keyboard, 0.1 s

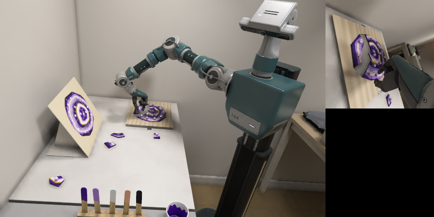R -66 637 1165, 18 96 -23, 77 1 64, 8, tips 15 30 124, 15 64 125, 6 43 70, -10 40 63, -21 39 56. Base. Camera 1512, 5 47 88, 99 -10 0

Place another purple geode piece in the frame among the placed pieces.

> a11 r1 s19 i1 q5 j2
